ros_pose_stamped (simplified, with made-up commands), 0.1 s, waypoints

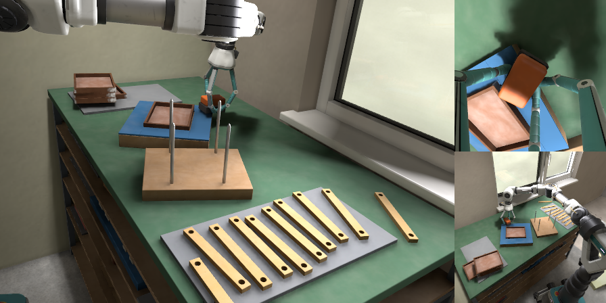R 443 -650 859, 6 9 -99, -92 -39 -9, 36, tips 0 -42 199, 5 15 194, -5 15 194. Base. Camera -731 -482 1290, 88 -17 -44, -15 -99 8
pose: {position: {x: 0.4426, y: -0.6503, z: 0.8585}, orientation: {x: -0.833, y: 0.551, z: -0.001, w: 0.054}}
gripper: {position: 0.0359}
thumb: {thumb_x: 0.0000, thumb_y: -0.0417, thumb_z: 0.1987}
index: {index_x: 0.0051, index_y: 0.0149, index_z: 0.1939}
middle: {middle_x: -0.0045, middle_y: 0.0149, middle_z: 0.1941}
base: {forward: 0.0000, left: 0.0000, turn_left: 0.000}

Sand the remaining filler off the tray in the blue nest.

pose: {position: {x: 0.4350, y: -0.6299, z: 0.8575}, orientation: {x: -0.833, y: 0.551, z: 0.000, w: 0.053}}
gripper: {position: 0.0219}
thumb: {thumb_x: 0.0000, thumb_y: -0.0085, thumb_z: 0.1907}
index: {index_x: -0.0086, index_y: -0.0051, index_z: 0.1852}
middle: {middle_x: 0.0093, middle_y: -0.0052, middle_z: 0.1853}
base: {forward: -0.0004, left: 0.0003, turn_left: -0.001}
